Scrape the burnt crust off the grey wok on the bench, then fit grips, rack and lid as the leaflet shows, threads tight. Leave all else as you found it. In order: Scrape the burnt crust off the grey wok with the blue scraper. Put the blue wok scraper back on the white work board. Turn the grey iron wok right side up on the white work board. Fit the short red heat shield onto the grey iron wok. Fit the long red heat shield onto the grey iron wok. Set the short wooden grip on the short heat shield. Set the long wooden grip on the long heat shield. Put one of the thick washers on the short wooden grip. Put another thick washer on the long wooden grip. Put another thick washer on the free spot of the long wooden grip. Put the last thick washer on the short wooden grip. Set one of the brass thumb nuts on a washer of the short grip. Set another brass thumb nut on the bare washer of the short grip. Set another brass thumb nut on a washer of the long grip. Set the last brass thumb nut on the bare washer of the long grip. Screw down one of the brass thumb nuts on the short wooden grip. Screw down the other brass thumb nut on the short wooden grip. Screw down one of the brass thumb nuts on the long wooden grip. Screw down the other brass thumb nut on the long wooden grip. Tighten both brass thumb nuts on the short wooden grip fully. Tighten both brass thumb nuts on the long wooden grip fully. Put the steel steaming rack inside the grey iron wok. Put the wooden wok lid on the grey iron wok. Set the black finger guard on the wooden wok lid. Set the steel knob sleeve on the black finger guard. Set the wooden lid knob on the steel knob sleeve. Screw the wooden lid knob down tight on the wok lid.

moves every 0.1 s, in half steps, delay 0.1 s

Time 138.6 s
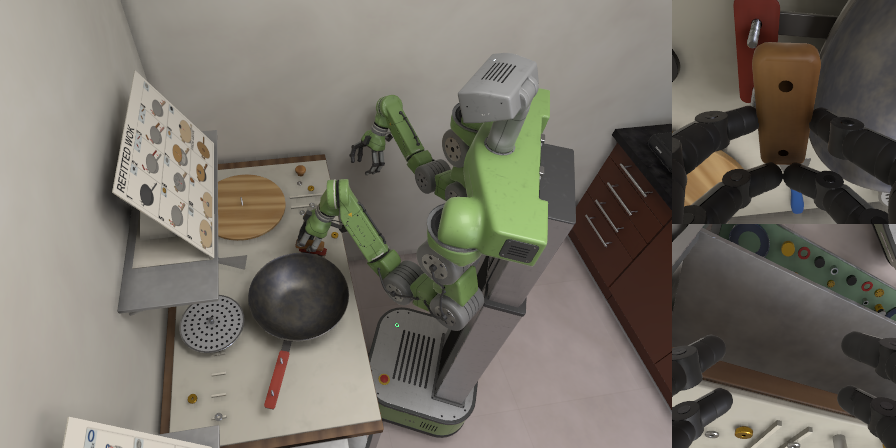C551 R532815576469592476560500420066t518459642i518541643m482541642r482459643e585777524 L481797478461592505483499401027t518521647i518478647m482492642r482508643e549778425

L530506558503508500500
L518504531503504500500
L509504511
hold
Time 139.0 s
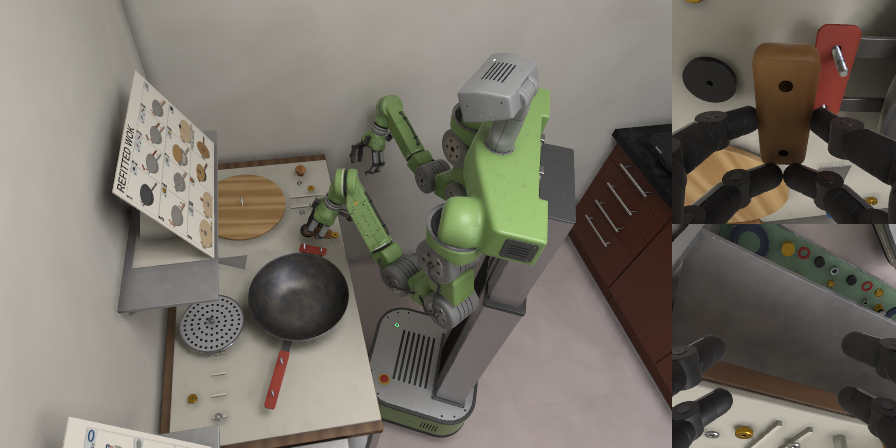C551 R532816576469592476560500420066t518459642i518541643m482541642r482459643e585777524 L485798487461592508480499402027t518521647i518478647m482492642r482508643e550778428

hold
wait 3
L500500494
hold
hold
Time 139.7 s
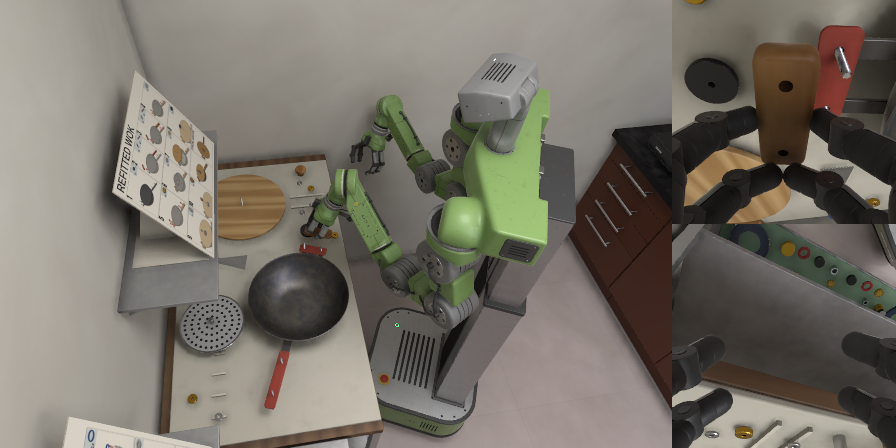C551 R532816576469592476560500420066t518459642i518541643m482541642r482459643e585776524 L485799487462592508479500402027t518521647i518478647m482492642r482508643e550778428

hold
L498500493
L494500486
L489502473
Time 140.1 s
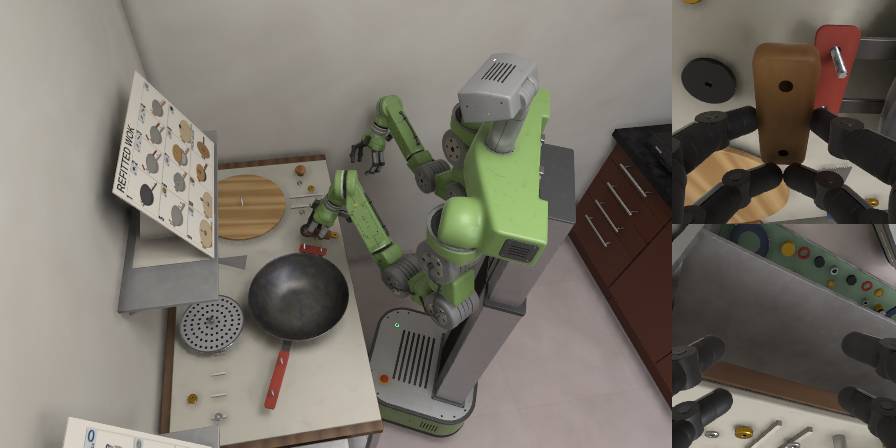C551 R532816576469592476560500420066t518459642i518541643m482541642r482459643e585776524 L485799486462592508479500402027t518521647i518478647m482492642r482508643e550778427

L485502464
L485504464
L486504471
L494506480
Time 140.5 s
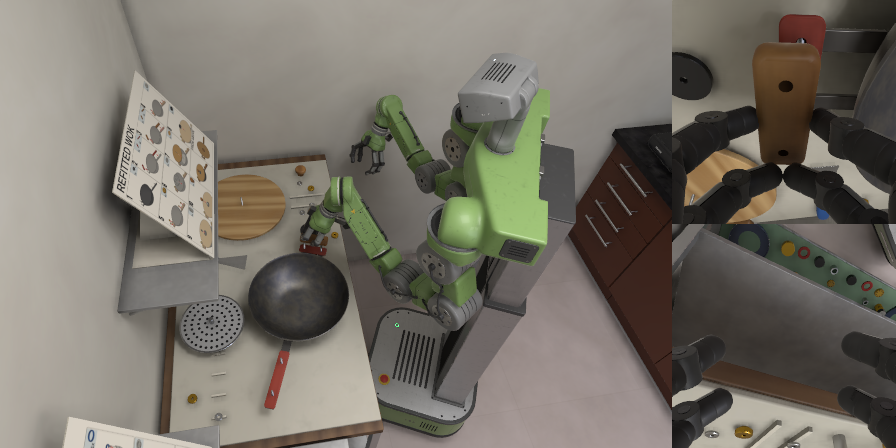C551 R532815576469592476560500420066t518459642i518541643m482541642r482459643e585776524 L482800480462592508479500402027t518521647i518478647m482492642r482508643e550779424

L498504490
L500502497
hold
hold
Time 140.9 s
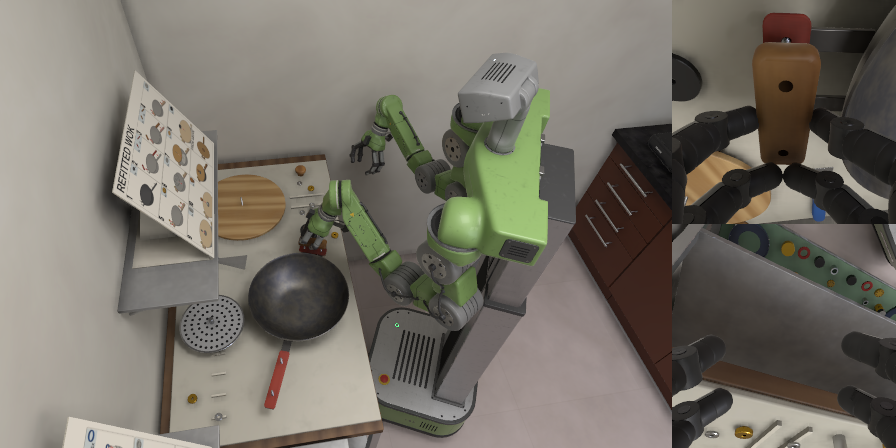C551 R532816576469592476560500420066t518459642i518541643m482541642r482459643e585776524 L481801478462592508479500402027t518521647i518478647m482492642r482508643e550780423

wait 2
L503500497
hold
L503502497
L500504497
L500508497
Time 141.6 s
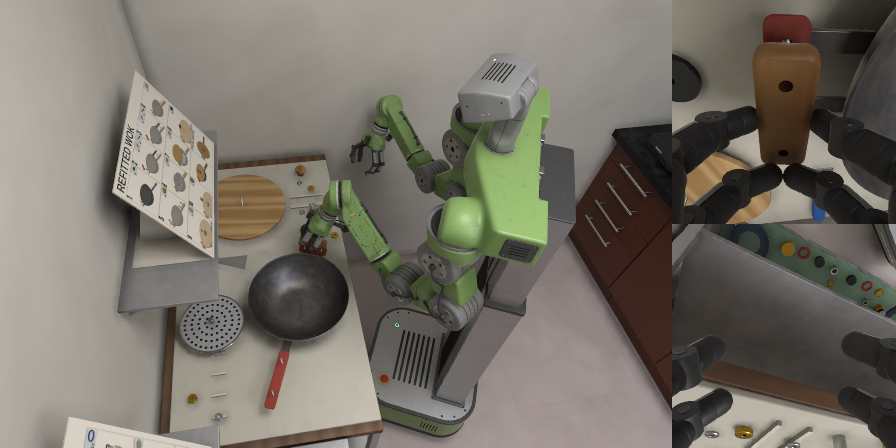C551 R532815576469592476560500420066t518459642i518541643m482541642r482459643e585776524 L481801478462592508479500402027t518521647i518478647m482492642r482508643e551780423

L501512499
L503514497
L503514497
L500510497
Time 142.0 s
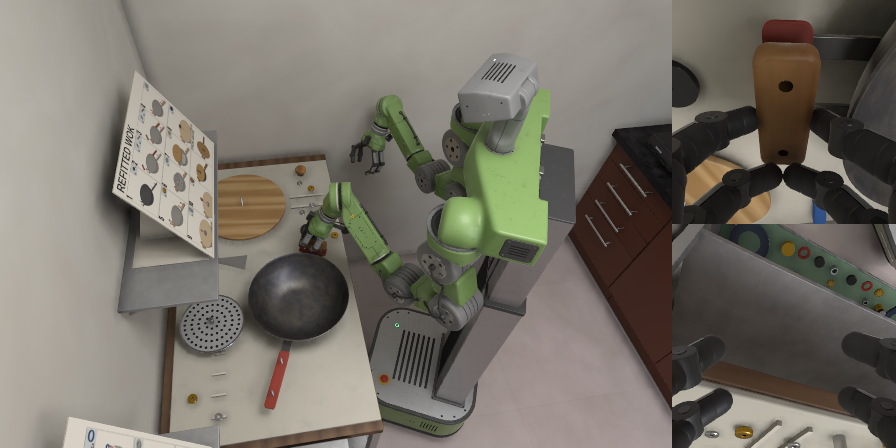C551 R532815576469592476560500420066t518459642i518541643m482541642r482459643e585776524 L481804478462592508479500402027t518521647i518478647m482492642r482508643e551782422

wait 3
Lt500495498i500507498
Lt500499500i500501500
Lt500501500i500499500m500499500r500501500
Lt500502500i500499500m500498500r500502500
Li500498499m500497500r500503500
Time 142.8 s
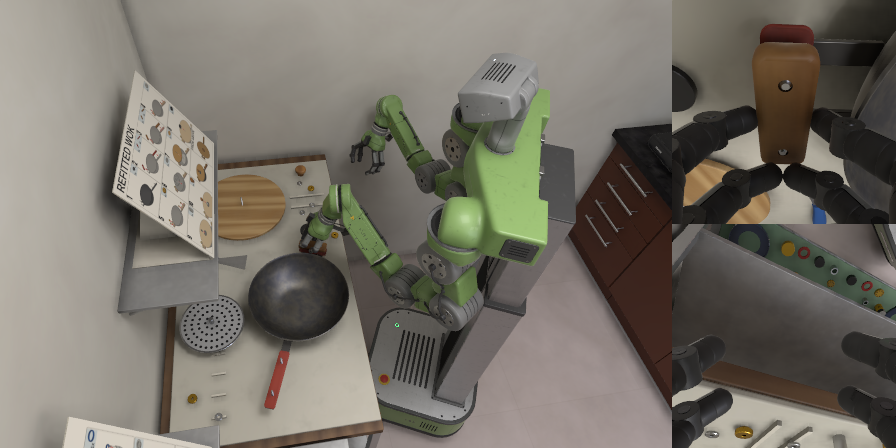C551 R532815576469592476560500420066t518459642i518541643m482541642r482459643e585776524 L481805478462592508479500402030t518522647i518477647m482492642r482508643e551782422

Lt500503500i500498500m500496501r500504501
Lt500505500i500495500m500488502r500513502
Lt500503500i500497500m500486503r500514503
Lm500488503r500512503
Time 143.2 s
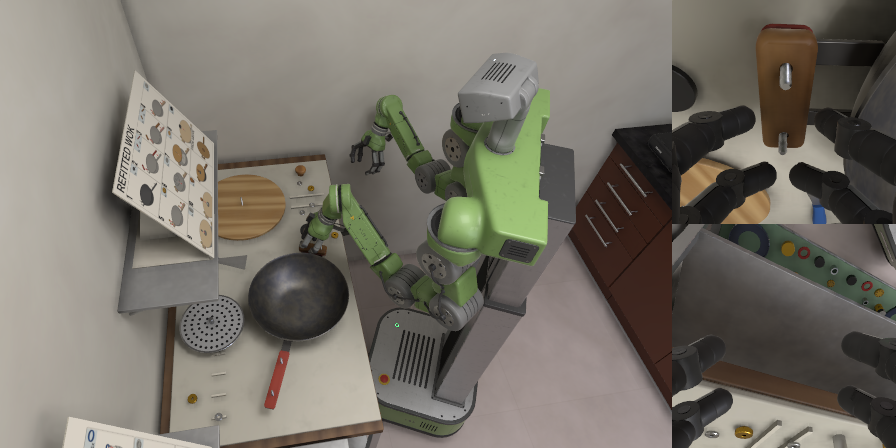C551 R532815576469592476560500420066t518459642i518541643m482541642r482459643e585776524 L481805478462592508479500402036t518526647i518474647m482486643r482514644e551782422

Lm500493502r500507502
L503498497m500496501r500504501
L503496497
L503486497
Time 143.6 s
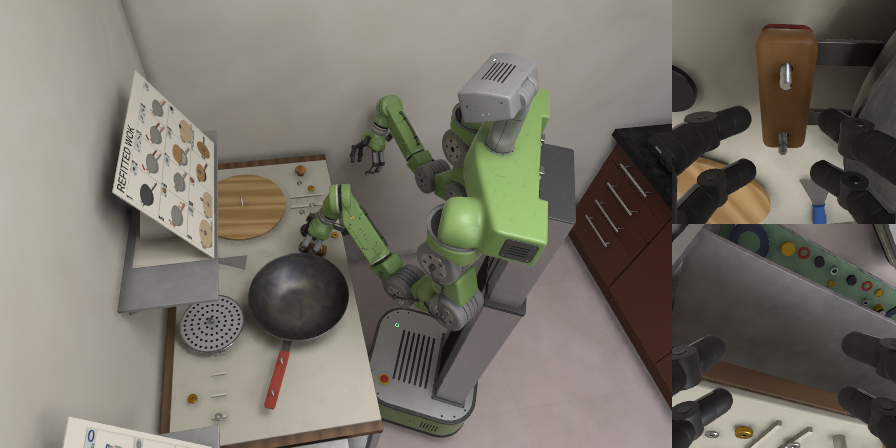C551 R532815576469592476560500420066t518459642i518541643m482541642r482459643e585777524 L481805478462592508479500402039t518527647i518473647m482474646r482526646e551782422

L501472499r500501500
L500466497
L500470497m500499500
L500480497
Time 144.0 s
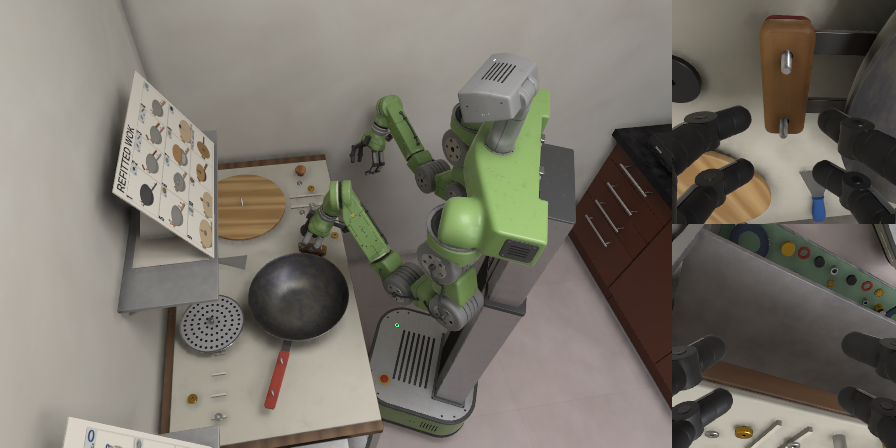C551 R532815576469592476560500420066t518459642i518541643m482541642r482459643e585776524 L481800478462592508479500402039t518527647i518472647m482473646r482527647e551780423

L501490499
L501496499
hold
hold
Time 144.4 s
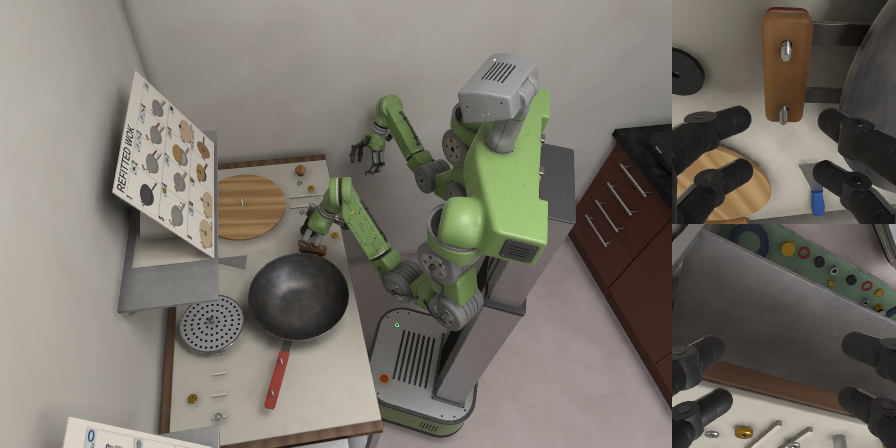C551 R532815576469592476560500420066t518459642i518541643m482541642r482459643e585777524 L481798478462592508479500402039t518527647i518472647m482473646r482527647e550779424

Rt500504502i500498501m500498502r500502501
Rt500522507i500491507m500491507r500509507
Rt500543506i500481511m500481511r500519511
Rt500559495i500475510m500475510r500524510
Rt500558482i500475505m500475506r500525506
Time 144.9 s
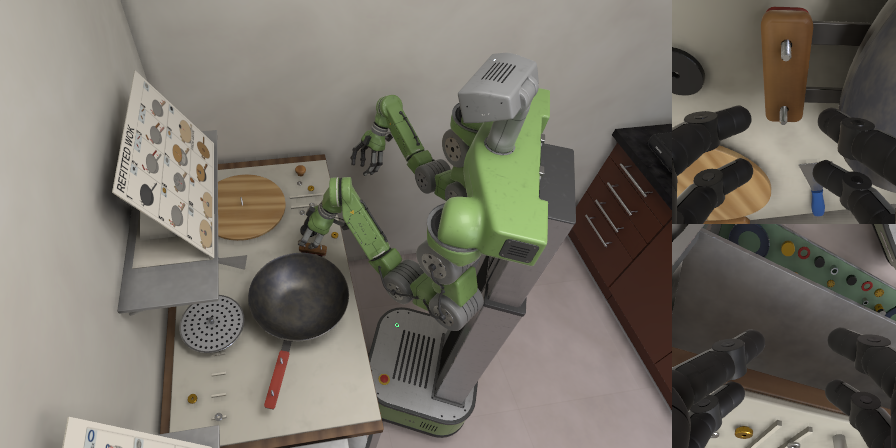C551 R532815576469592476560500420024t518491650i518531652m482531652r482469652e585777524 L481798478462592508479500402039t518527647i518472647m482473646r482527647e550779424

Rt500536484
Ri500484499
Rt499509494i500488499m500494498r500506498
Rt496503497i500476491m500489491r500507492
